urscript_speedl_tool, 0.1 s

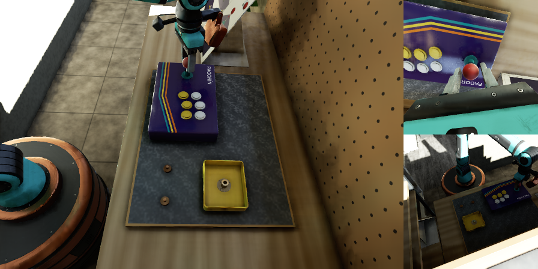R -7 486 603, 0 100 -1, -39 1 92, 44. Camera 600, 6 83 56, 100 -8 0

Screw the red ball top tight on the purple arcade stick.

speedl(in_tool([0.000, 0.000, 0.000, -0.04, -0.01, -2.09]), a=5)
rq_move(154)
